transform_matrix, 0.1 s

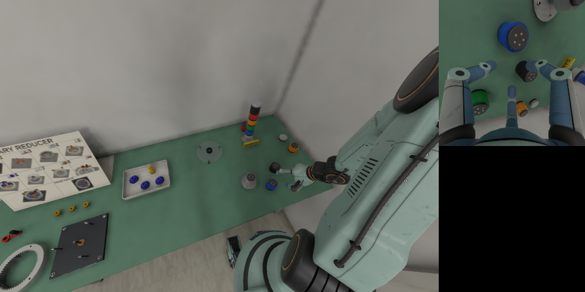R 288 -175 74, 35 23 -91, 93 3 37, 58, tips 0 -38 146, 31 18 147, -32 18 146. Base. Camera 44 198 748, 58 -10 -81, -17 -99 0
matrix: -0.109 0.930 0.352 0.288 0.972 0.027 0.231 -0.175 0.206 0.367 -0.907 0.074; gripper: 0.058; thumb: 0.000 -0.038 0.146; index: 0.031 0.018 0.147; middle: -0.032 0.018 0.146
base: 0.000 0.000 0.000

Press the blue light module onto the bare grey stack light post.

matrix: -0.194 0.923 0.331 0.285 0.957 0.104 0.269 -0.163 0.214 0.369 -0.904 0.101; gripper: 0.067; thumb: 0.000 -0.042 0.146; index: 0.036 0.020 0.147; middle: -0.036 0.021 0.146
